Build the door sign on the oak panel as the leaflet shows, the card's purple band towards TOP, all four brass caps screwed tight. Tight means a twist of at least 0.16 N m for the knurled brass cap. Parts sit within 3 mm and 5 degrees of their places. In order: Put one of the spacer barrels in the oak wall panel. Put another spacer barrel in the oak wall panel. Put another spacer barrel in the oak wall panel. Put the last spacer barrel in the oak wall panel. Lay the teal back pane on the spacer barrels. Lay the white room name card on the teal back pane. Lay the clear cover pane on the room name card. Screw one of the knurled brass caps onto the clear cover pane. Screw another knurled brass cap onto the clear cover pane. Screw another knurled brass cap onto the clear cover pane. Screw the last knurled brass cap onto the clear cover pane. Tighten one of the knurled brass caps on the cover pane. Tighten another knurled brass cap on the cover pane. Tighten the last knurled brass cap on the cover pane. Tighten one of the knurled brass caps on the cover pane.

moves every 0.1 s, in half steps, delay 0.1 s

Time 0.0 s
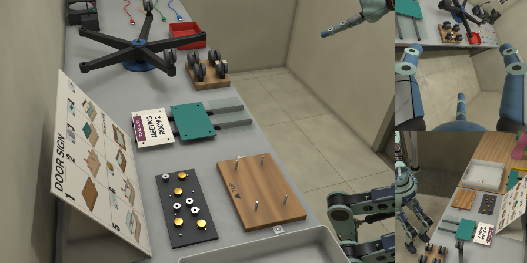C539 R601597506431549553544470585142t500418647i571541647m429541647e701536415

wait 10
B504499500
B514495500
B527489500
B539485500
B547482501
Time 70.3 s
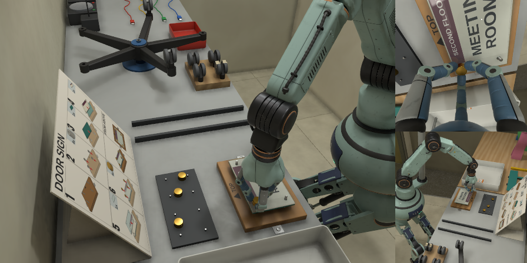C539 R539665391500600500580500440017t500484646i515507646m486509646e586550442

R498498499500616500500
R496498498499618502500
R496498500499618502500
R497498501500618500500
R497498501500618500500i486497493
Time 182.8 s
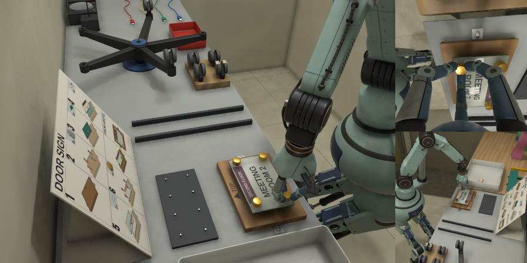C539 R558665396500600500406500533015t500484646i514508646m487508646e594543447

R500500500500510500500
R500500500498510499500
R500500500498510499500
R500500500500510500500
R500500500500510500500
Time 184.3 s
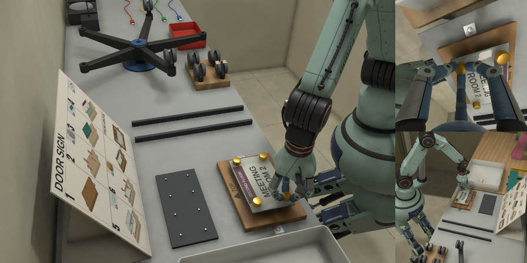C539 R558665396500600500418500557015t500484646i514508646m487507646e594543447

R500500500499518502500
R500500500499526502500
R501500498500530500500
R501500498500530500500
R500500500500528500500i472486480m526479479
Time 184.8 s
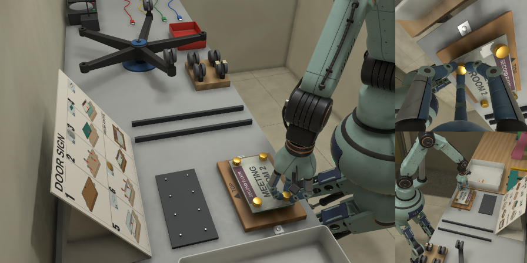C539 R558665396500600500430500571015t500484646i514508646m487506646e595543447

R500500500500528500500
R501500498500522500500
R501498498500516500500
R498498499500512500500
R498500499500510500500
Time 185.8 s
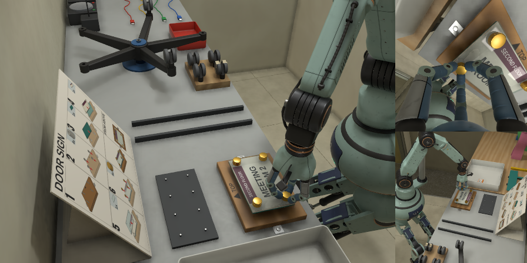C539 R558665396500600500449500586015t500484646i514508646m488507646e594543447

hold
hold
R500500500500506500500
R500500500500510500500
R500500500500512500500
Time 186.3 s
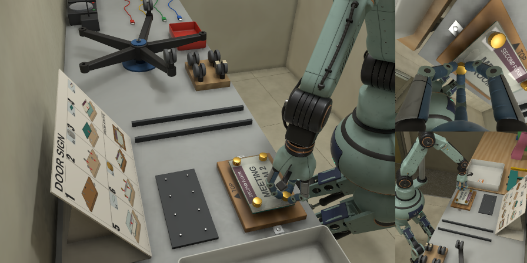C539 R558665396500600500451500587015t500484646i514508646m488507646e594543447

R500500500500514500500t500524485i471486479m524479479
R498500499500512500500
R500500500500496500500
hold
hold
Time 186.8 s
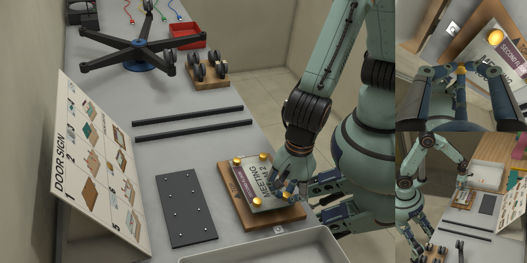C539 R558665396501600500456500590015t500484646i514508646m488507646e594543447

hold
hold
R500498500t500515492i481490489m516488490
R500496500t500503499i497498499m503497499
Rt500498500i501501500m499501500
R500492500t500497500i503502500m497502500
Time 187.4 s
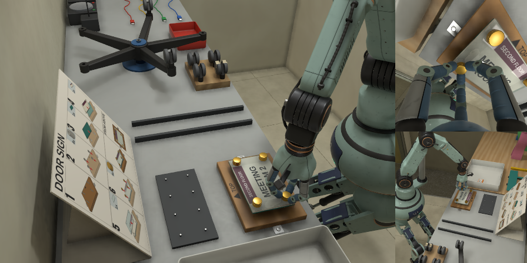C539 R558665396500600500455500589018t500482647i515509646m487507647e595542447

R498476499t500495499i504503499m493503499
R494464498500492500500t500494500i505503500m493504499
R490472498500466500500t500497500i503502500m495503500
R486486496500442500500
R485496496500428500500
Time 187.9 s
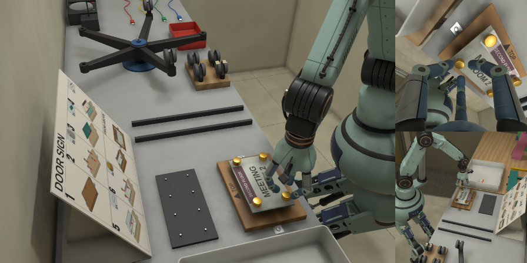C539 R557659396500600500445500584031t500476646i520512646m480511646e596541449

R483500495500426500500
R480500496500426500500
R480500496500426500500
R481500494500426500500
R481502494500424500500
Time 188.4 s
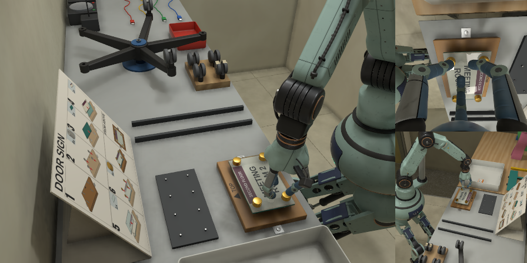C539 R551659395500600500403500523031t500476646i520512646m479512647e594542448

R481500494500426500500
R480500496500426500500
R480500496500426500500
R479500493500426500500
R479500493500424500500
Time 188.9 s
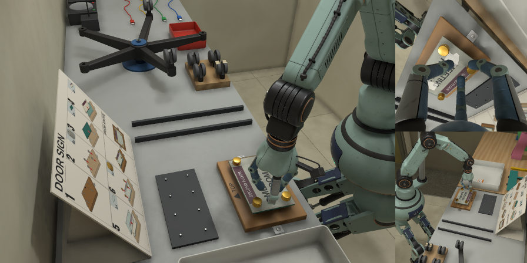C539 R546659393500600500411500454031t500476646i520512646m479512647e592544446

R478500495500424500500
R480502496500424500500
R481504494500428500500
R483510495500440500500
R486518496500454500500
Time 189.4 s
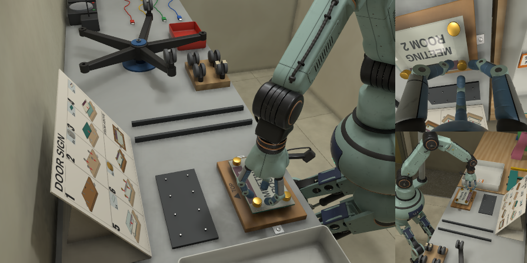C539 R540659392500600500461500408031t500476646i520512646m479512647e589547445

R492528499500476500500
R497528501500492500500
R500518500
hold
hold
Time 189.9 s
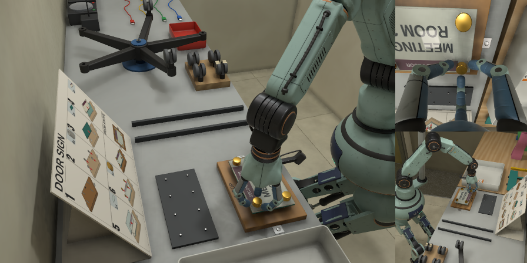C539 R539665391500600500476500403031t500476646i520512646m479512647e586550442

hold
R502500501t500511500i491494500m510494500
R502500501500502500500
Rt500503500i498498500m503499499
R500500500500502500500t500506496i491495494m509495494
R500502500500504500500t500515491i480488487m520489487
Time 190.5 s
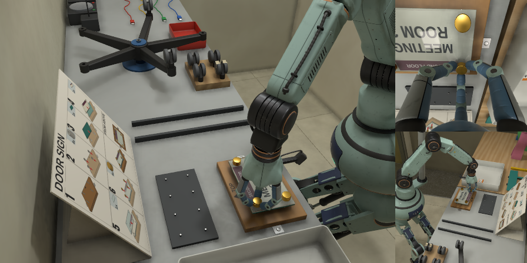C539 R539665391500600500475500403020t500483647i516509647m485509647e586550442

R500500500500506500500t500523486i471484479m528484480
R500498500500510500500i472484480m526485481
R500498500500512500500t500521488
R500498500500518500500t500517490i476486484m522488485
R500498500500522500500t500517491
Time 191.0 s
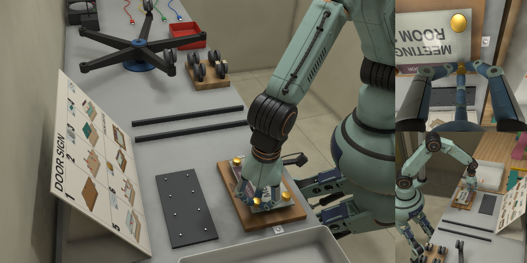C539 R539665391500600500467500406015t500485645i515508646m487508645e586550442

R500498500500520500500i476487484
R500498500500518500500t500518490i475488483m521486485
R500498500500518500500
R500498500500518500500t500519489i473488482m522484484
R500498500500518500500t500520489i471487481m523483483
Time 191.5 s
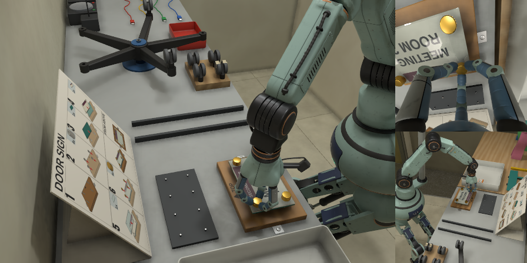C539 R539665391500600500450500413016t500485645i516507646m488509645e586550442

R500498500500518500500t500521488i471487480m524483482
R500498500500518500500m523483482
R500498500500518500500i470487480
R500498500500518500500
R500498500500518500500
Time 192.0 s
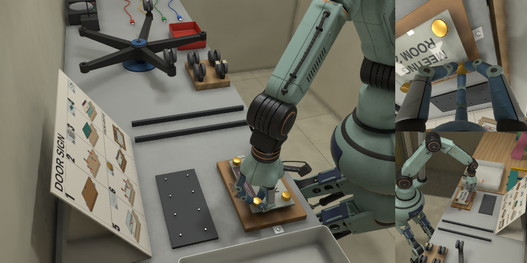C539 R539665391500600500436500423015t500485645i516506645m488508645e586550442

R500498500500514500500
R500498500499510502500i470489480m522481482
R500498500499508502500
R500498500500506500500
R500498500500506500500t501521488i469490480
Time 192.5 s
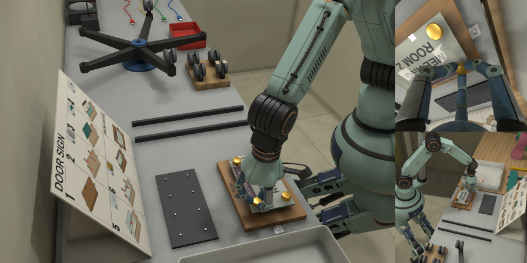C539 R539665392500600500429500430015t500485645i516506645m488509645e586550442

R500498500500506500500
R500498500500506500500i469491479m521480482
R500498500500508500500
R500498500500508500500
R500498500500506500500
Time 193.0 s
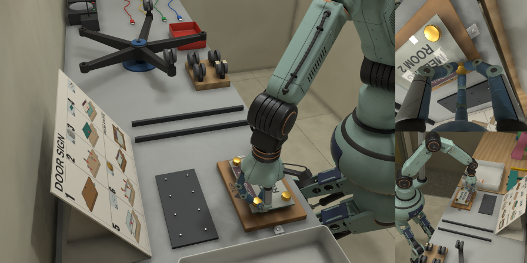C539 R539665391500600500425500434015t500485645i515506645m488509645e586550442

R500498500500506500500
R500498500500508500500t501521488i468491480m521479483
R500498500500508500500
R500498500500506500500
R500498500500506500500
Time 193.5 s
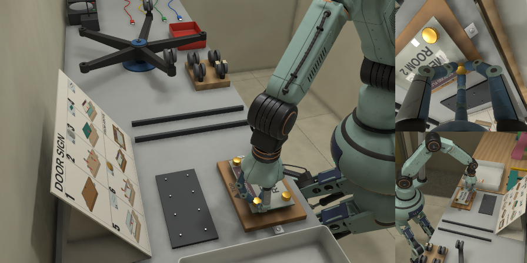C539 R539665391500600500421500438015t500485645i515506645m487508646e586550442

R500498500500508500500t501521487i469492479m521478481
R500498500500508500500t501521487
R500500500500506500500t501521487
R497498501500506500500t501521488
R497498501500508500500
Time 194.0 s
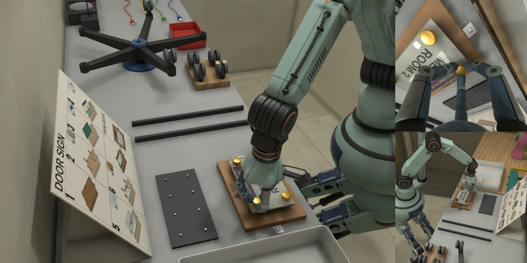C539 R539665391500600500418500443015t500485645i514507645m487508646e586550442

R500498500500508500500
R500498500500508500500
R499498502500508500500
R499498502500506500500
R500500500500506500500
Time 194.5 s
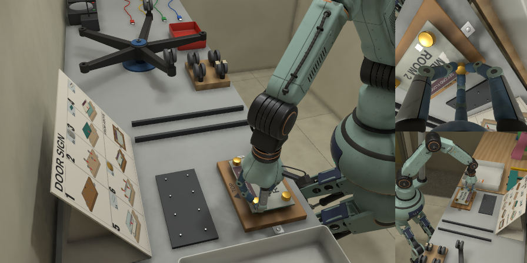C539 R539665391500600500415500448015t500484645i512510645m487508646e586550442

R500500500500500500500t501521488i472487481
Rt501522487i473487481
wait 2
Rt501522487i474486481
Rt501521488i475486482m522481482
Rt500510495i487493493m511490493
R500496500t500499500i500501500m500500501
Rt500498500i502502500m498501500
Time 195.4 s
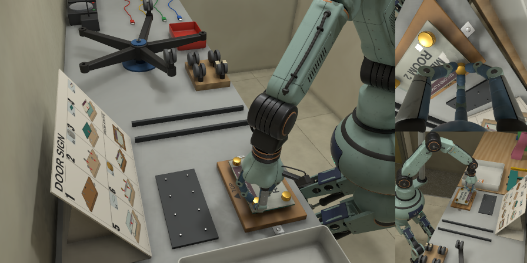C539 R539665391500600500415500447016t500484645i512510645m487508646e586550442

R500496500t500496500i503503500m496501500
R500482504500498500500
R498464510500494500500i501501500
R490466539500474500500t500499500i502500500m497502500
R479484580500444500500t500498501i503499501
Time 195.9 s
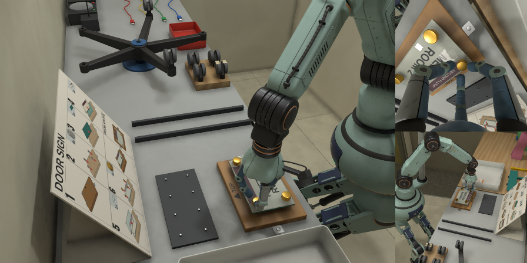C539 R539661392500600500416500446025t500479646i516513645m483509646e588548444

R472496606501436498500i503499501
R471500612501446498500i503499501
R474506606500460500500t500499500m499501500
R478514591500474500500
R485524561502484501500
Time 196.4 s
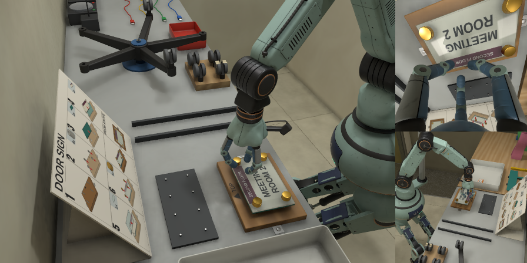C539 R532659419500600499450499413029t500477647i519511646m480511646e589543457

R492530525502494501500
R498526504
hold
hold
Rt500501500i499500500
